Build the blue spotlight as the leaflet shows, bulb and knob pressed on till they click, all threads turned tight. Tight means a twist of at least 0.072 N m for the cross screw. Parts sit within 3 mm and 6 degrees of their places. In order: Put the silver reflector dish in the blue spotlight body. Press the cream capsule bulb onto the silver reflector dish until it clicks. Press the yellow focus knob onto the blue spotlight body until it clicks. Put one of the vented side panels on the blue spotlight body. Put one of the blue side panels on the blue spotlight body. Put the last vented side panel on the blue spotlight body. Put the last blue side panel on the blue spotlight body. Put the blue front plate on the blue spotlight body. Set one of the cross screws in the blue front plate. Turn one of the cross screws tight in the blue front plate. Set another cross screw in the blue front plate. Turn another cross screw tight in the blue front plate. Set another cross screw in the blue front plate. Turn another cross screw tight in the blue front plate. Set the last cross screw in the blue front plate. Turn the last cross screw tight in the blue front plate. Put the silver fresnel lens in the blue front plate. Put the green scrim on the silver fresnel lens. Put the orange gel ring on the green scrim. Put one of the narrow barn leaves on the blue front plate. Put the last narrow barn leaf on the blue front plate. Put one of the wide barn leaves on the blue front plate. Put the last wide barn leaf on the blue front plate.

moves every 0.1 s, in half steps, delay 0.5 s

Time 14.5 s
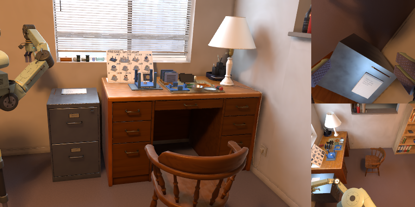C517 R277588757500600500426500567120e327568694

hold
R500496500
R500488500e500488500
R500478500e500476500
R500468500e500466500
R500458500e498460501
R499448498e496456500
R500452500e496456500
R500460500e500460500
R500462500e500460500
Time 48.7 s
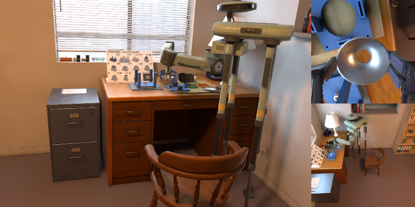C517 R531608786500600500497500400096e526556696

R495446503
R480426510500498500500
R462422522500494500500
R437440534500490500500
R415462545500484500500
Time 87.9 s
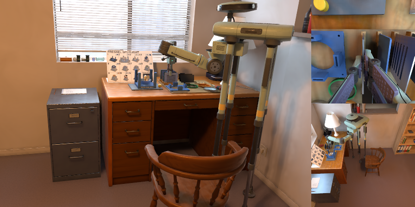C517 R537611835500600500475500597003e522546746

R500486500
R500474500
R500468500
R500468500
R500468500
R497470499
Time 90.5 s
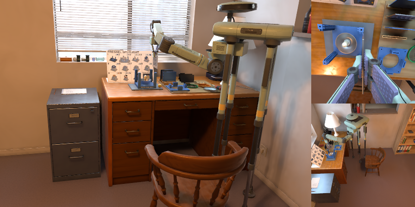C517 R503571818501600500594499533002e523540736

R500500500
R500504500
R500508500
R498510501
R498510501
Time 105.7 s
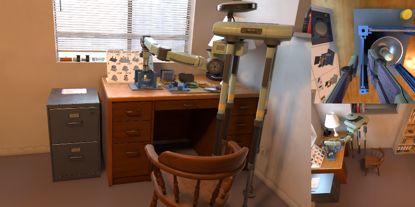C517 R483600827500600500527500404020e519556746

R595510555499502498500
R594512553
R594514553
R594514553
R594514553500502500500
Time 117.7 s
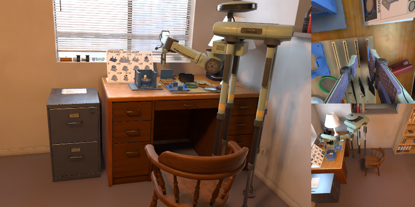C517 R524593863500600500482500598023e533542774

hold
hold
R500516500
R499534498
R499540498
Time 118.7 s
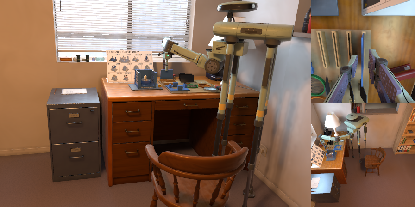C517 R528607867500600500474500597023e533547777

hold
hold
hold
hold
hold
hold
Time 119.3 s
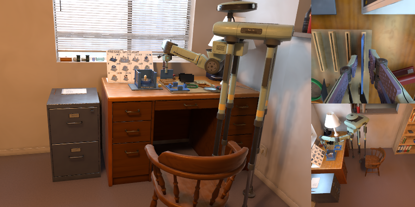C517 R529611867500600500474500597022e532550777

hold
hold
R500500500
hold
hold
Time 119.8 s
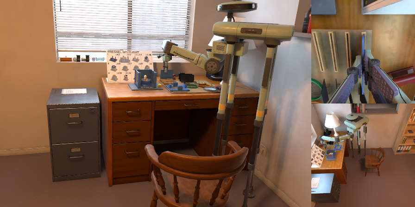C517 R529611867500600500474500597003e532550777

R500486500
R500474500
R500466500
R500466500
R500466500
R502466499
R498454496500502500500
R495440491500508500500
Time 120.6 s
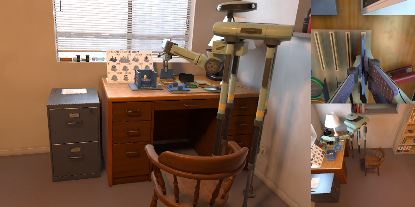C517 R528609867500600500474500597002e532548777

R488426472500522500500
R477424455500536500500
R468438442500552500500
R467460436499566498500
R469476439499570498500
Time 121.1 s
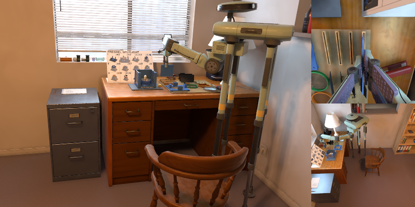C517 R528598867500600500475500597002e534544777

R472484445498570501500
R476486447498570501500
R476488449499570498500
R475488450499570498500
R474488453500572500500
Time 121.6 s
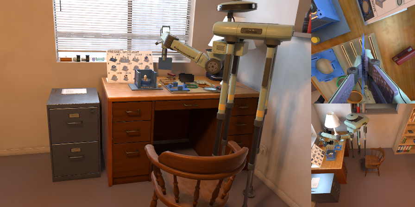C517 R522581854500600500515500599002e531537766

R476488454500572500500e485516463
R479490455498570501500
R477490455498572501500
R477488455499570498500
R476488454499570498500
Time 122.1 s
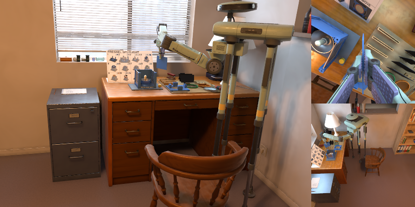C517 R515577840500600500573500569002e526538753

R476488452500572500500
R476488452500572500500e501488457
R476488452498570501500e503484458
R475486450498572501500
R473486446500572500500e503496458
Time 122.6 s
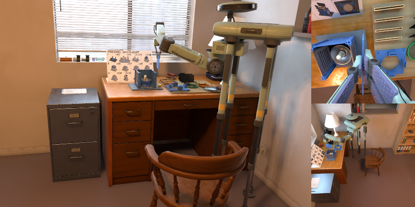C517 R510574829500600500599500514002e523541742

R470486441499572498500e508486453
R471486438500568500500e506494454
R467496436500566500500e507498447
R467512436498558501500e509498446
R479528459498534501500e503506462
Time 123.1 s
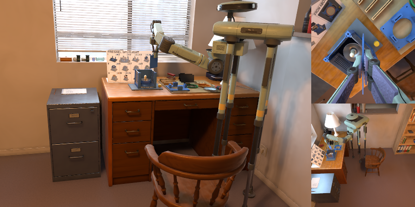C517 R502570814500600500582501443002e523540731

R491540482500514500500e496518479
R498528496
R500508500
hold
hold
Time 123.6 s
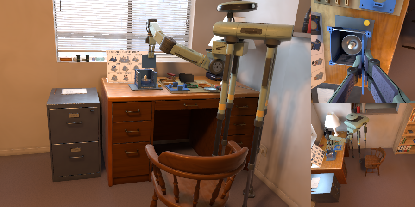C517 R494569797500600501533501406002e525539717

hold
R500504500
R500508500
R499510498
R501510497
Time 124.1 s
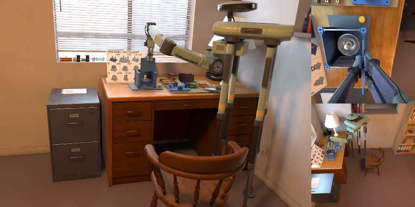C517 R493575795500600501527501404002e524541714

R502510499
R500510500
R500510500
R500510500
R500510500
R500510500
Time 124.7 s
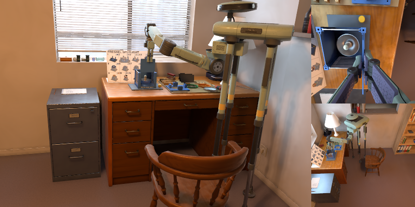C517 R493577794500600501528501404002e524543713

hold
hold
hold
R500520500
R500542500
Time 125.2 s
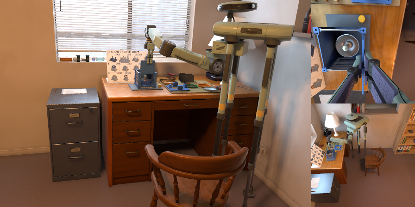C517 R493580794500600501528501404002e524544713

R500556500
R500560500
R500562500
R500558500
R500544500
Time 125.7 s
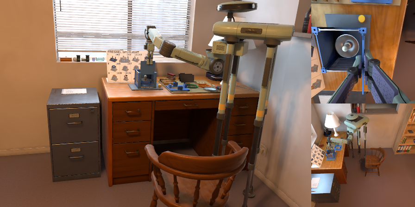C517 R493582794500600501528501404002e523545712

R500530500
R502524499
R500518500
R499510498
hold
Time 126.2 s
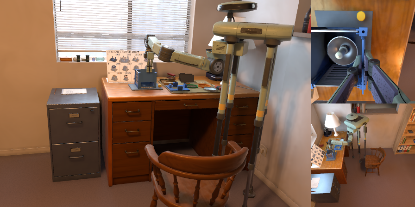C517 R493599794500600501527500404002e522553710

hold
R500500500500500500514
hold
hold
hold
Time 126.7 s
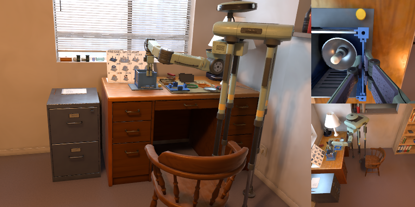C517 R493605794500600501527501404002e521556709

hold
hold
R500486500
R500474500
R500468500
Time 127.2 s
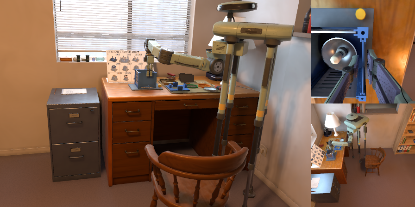C517 R493605794500600501527501404020e522556709

R501464502
R505454502
R513448504499500498512
R540454518
R569472530498502501500
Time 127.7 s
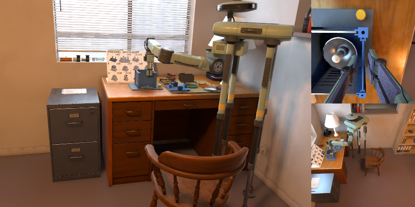C517 R493602794500600501527501404020e522555709

R586500537
R588526536
R591538537
R592540541501502497500
R594538540
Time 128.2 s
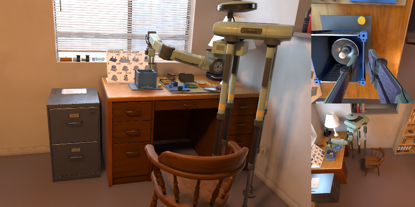C517 R497590796501600501527500404025e523549711

R591538539500502500500
R591540539500502500500
R588542536
R571554529501502497500
R554564522
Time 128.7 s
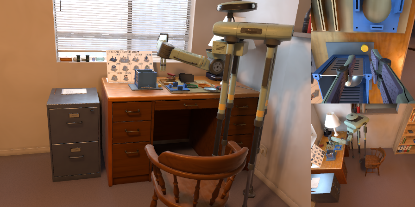C517 R521596807500600500526500403032e521548717

R531562513
R512548505
R503526501
hold
hold
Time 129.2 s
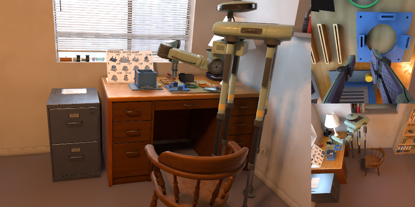C517 R545608817500600500524500403032e520550730

hold
R498516501
R498534501
R498540501
R500534500
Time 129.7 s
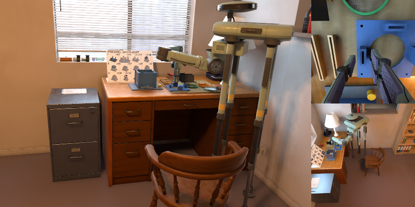C517 R549618818500600500524500403032e519555733

R501520497
hold
hold
R500500500500500500468
hold
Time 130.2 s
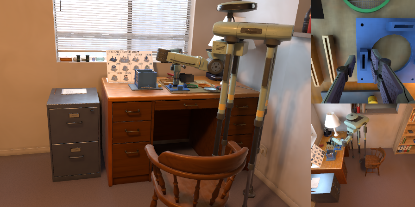C517 R549625818500600500524500403032e518558734

hold
hold
hold
hold
hold
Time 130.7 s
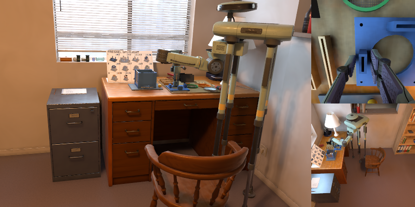C517 R549627818500600500524500403029e518559733

hold
hold
hold
R500482500
R500462500
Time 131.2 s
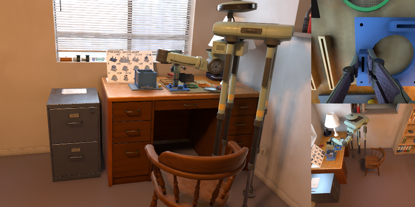C517 R549627818500600500524500403014e518559733

R500438500
R500420500
R498402501
R494394501
R477398503
R455406505
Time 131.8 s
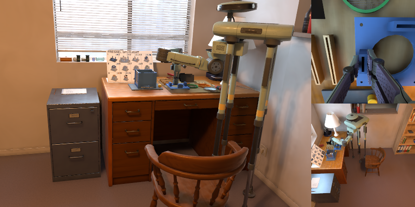C517 R549621818500600500524500403014e518557733

R428434508
R404462510498498501500
R392486512
R390498513
R387502512498498501500
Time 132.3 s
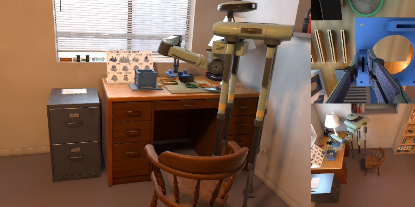C517 R545595819500600500524500403014e521545732

R390502513498496501500
R387504512
R392504512
R392502512501498502500
R405504512
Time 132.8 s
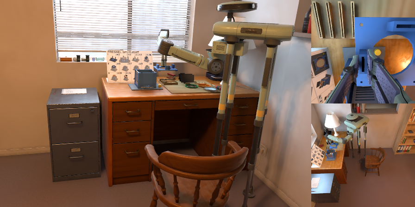C517 R518587821501600500525499403014e521544733

R430514508
R460522505
R481516503
hold
hold
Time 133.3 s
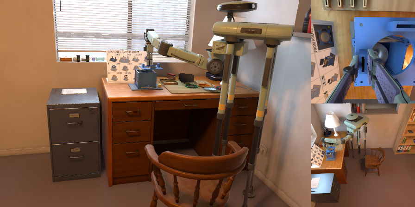C517 R491588824502600499526499404014e521547742

R500498500498500501500
hold
R500502500
R502506499
R502508499
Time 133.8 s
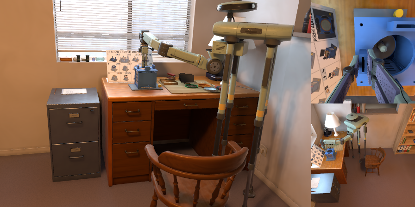C517 R481591825501600500527500404014e521549747

R500508500
R500508500497500499500
R500508500
R500508500
R500498500
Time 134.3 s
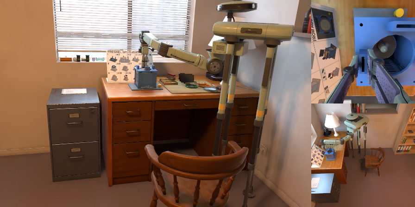C517 R481592825500600500527500404014e521549747

hold
hold
hold
hold
hold
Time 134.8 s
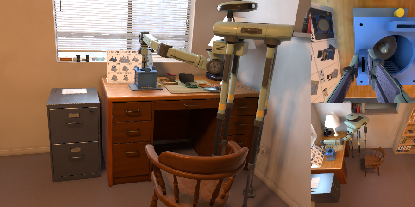C517 R481594825501600499527499404014e521550747

hold
R500500500
R500504500
R500506500
R500508500
hold
R500498500500500500500
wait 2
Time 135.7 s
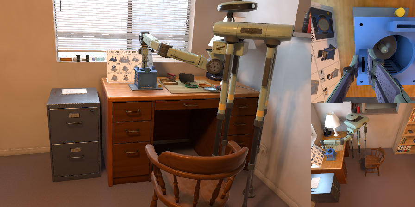C517 R481594825501600499527499404014e521550747

hold
hold
R500500500
R500500500500500500518
hold
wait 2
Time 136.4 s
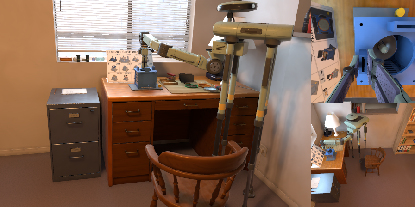C517 R480594826501600499527499404014e521550747

hold
hold
hold
hold
R500502500501500502468
hold
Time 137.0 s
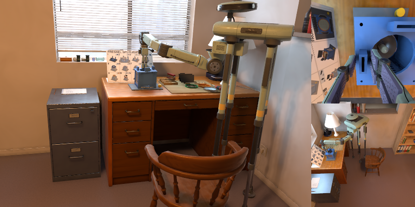C517 R480594825501600499527499404033e521550747

hold
hold
hold
hold
hold
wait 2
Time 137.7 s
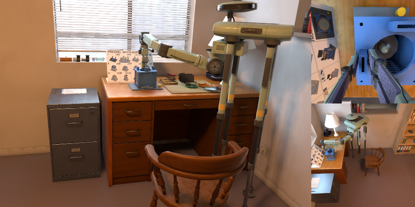C517 R480594825500600500527499404016e521550747

hold
hold
R503498501
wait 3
R502500499498500501500
R502502499497500504500
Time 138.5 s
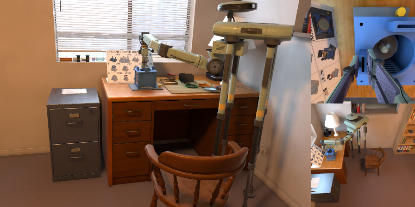C517 R480594825500600500527499404014e521550747

R502502499
R502502499499498503500
hold
hold
hold
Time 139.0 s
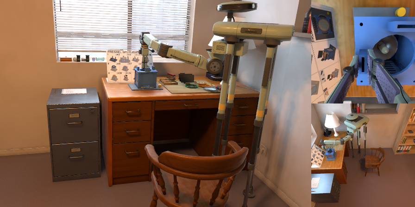C517 R481595826499600499527499404014e521550747

R500500500500500500518
hold
hold
hold
hold
hold
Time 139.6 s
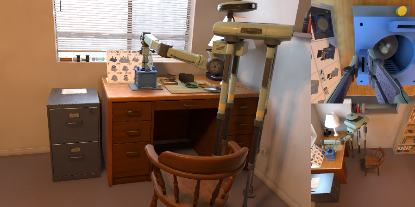C517 R481595826497600498527499404014e521550746

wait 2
R500486500
R500474500
R500468500
R503468501
R511458504499496498500
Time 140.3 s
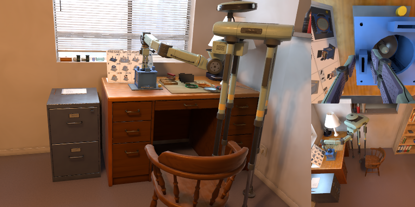C517 R481595826497600499527499404032e521550746

R526452507499488498487
R558470513500472500500
R587496521500454500500
R598510524500440500500
R602516524500432500500
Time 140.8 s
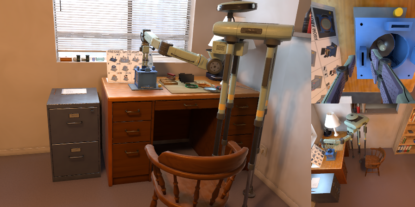C517 R481589825497600499527499404032e522547747

R597518523501430497500
R594518522501428497500
R587516521501428497500
R582514521502428499500
R580514520502428499500
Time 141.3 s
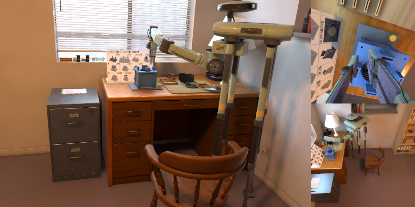C517 R499583830498600498557500418019e523542746

R580514520501428497500
R574514518501428497500e502506521
R574512518502428499500e503506523
R574512518500428500500e505506527
R576512517500428500500e503514532
